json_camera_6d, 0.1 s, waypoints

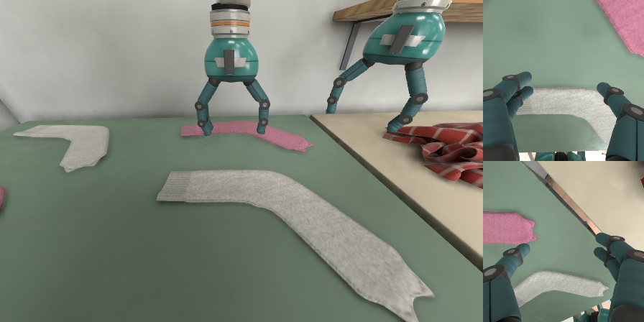R 240 -93 318, -5 79 61, 77 42 -48, 93, tips 0 -58 146, 12 53 147, -12 53 147. L -17 -72 336, 0 81 58, 100 2 -3, 93, tips 0 58 146, 12 -53 147, -12 -53 147. Base. Head 9 36. Camera 359, 0 -81 -58
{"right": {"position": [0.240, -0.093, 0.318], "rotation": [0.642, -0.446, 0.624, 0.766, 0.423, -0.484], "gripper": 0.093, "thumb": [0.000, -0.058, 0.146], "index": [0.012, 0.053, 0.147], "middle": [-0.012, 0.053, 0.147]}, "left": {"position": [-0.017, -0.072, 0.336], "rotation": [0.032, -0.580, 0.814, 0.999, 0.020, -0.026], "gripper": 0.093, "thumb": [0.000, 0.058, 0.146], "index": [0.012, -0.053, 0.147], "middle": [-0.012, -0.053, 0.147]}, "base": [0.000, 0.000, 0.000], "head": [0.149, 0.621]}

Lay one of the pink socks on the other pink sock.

{"right": {"position": [0.220, -0.097, 0.328], "rotation": [0.640, -0.449, 0.624, 0.767, 0.423, -0.482], "gripper": 0.078, "thumb": [0.000, -0.051, 0.146], "index": [0.012, 0.041, 0.147], "middle": [-0.012, 0.041, 0.147]}, "left": {"position": [-0.049, -0.094, 0.360], "rotation": [0.028, -0.582, 0.813, 1.000, 0.018, -0.021], "gripper": 0.078, "thumb": [0.000, 0.051, 0.146], "index": [0.012, -0.042, 0.147], "middle": [-0.012, -0.042, 0.147]}, "base": [0.000, 0.000, 0.000], "head": [0.139, 0.624]}
